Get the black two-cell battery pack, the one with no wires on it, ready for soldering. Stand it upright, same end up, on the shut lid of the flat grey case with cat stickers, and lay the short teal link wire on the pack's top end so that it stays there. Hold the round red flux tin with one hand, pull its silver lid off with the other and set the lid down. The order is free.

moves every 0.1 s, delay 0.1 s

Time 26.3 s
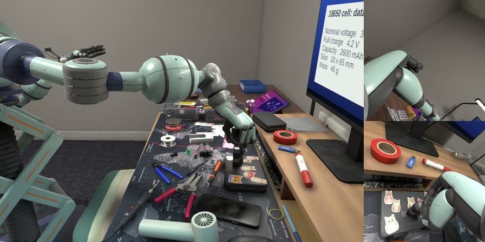C521 R540585415501600501575500433000t517538607i520551607m506544564r490542558e444531393 L398531564589482459463521410096t515512623i521394624m504394625r487393622e283600553

hold
hold
hold
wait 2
R499499499 L499499499
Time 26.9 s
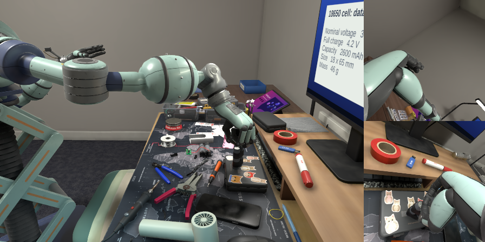C521 R540585415501600501575500434000t517538607i520551607m506544564r490542558e444531393 L398531564590482459463521410096t515512623i521394624m504394625r487393622e283600553

Rt501505497i500498500
Rt500502499i500499500
Rt500499500i500501500
hold
Rt500498500i500503500m500500502r500499502
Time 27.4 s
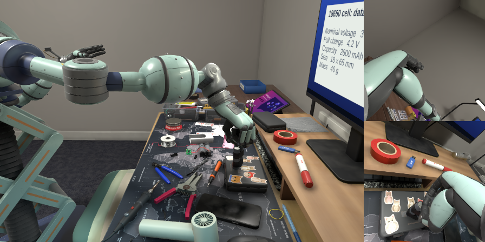C521 R540585415501600501575500434000t517538607i519551608m506544564r490542558e444531393 L398531565589482459463521410096t515512623i521394624m504394625r487393622e283600553

Rt500495500i499507500m500499505r500499505
Rt500492499i498510500m500500506r500499505
Rt500494500i498508501m500500506r500499505
Rt500497500i499505500m500500505
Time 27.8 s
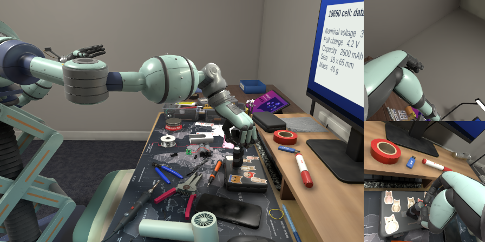C521 R540585415501600501575500434003t517533606i519558607m506544569r490541562e444531393 L398531565590482459463521410096t515512623i521394624m504394625r487393622e283600553

Rt501500500i500502500r500500502
R498498499t500501500r500500501
R498493499r500500501
R499487499
